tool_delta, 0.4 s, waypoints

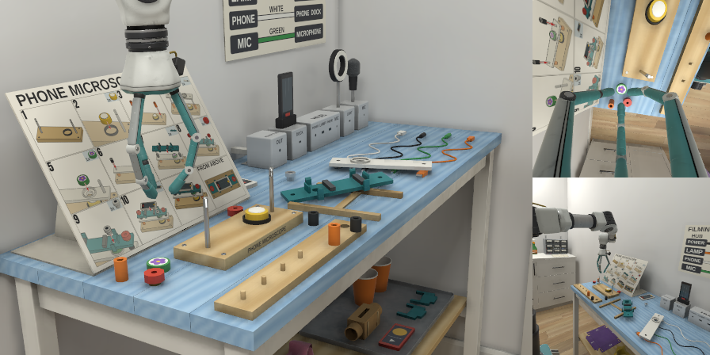R -168 289 955, 1 100 -1, 62 -1 -78, 27, tips 0 -21 199, 17 10 199, -17 10 199. Base. Camera 412, -1 28 96, 100 3 0

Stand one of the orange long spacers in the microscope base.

R422507537502499500506t500499501i503502500m497502500 B500499500
